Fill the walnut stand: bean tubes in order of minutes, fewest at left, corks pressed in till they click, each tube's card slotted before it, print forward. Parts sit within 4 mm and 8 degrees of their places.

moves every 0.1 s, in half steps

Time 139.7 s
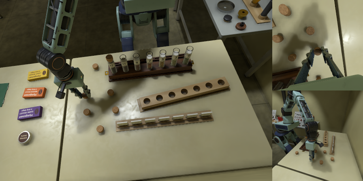C564 R424668332500600500400500491030e465547391

R545424531
R555426538e549424538
R562428542
R566428544
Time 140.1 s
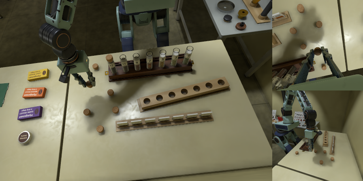C564 R434654338499600499400499491030e475530400

R564428543
R564428543
R565434545
R569440547
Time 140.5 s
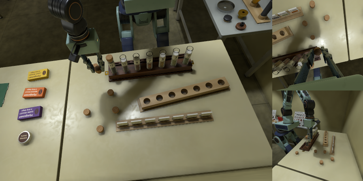C564 R448638347499600499400499491030e485516414

R575450548
R580462552
R580480554
R573498550
